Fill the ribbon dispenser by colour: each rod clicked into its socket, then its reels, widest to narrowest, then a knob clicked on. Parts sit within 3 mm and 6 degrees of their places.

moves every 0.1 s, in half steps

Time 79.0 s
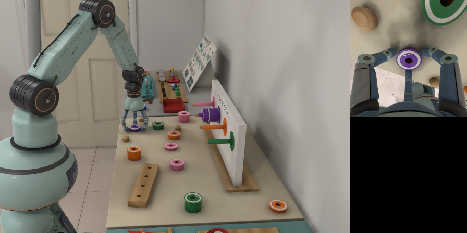C523 R458681653500600500508500400061t500462646i533519647m466519647e432548608

Rt500504500i495498500m504498500
Rt500504500i495498500m504498500
Rt500504500i496497500m504498500
Rt500502500i497498499m503498499
Rt500506498i491494497m509495497
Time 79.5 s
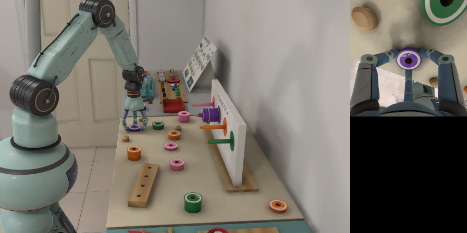C523 R458680653500600500508500400053t500466647i530517647m469518647e432548608

Rt500511496i485491494m515491494
Rt500512496i484491494m516491494
Rm515492495
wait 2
R502488499
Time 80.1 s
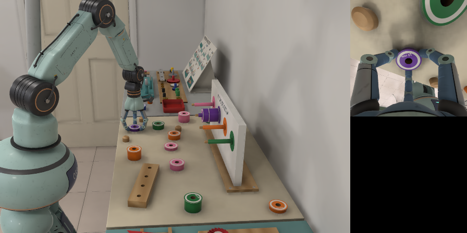C523 R458680653500600500508500400051t500467646i529516646m471517646e432548608

R507474496504502500500
R523470488519504493500
R541474476532508484500
R558474460540512474500
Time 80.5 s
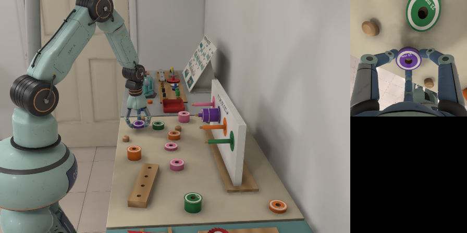C523 R465674649508598517504517401051t500467646i529516646m471517646e432542601

R563474454542514466500
R560474452533514460500
R553476454523514459500
R557478449519514455500
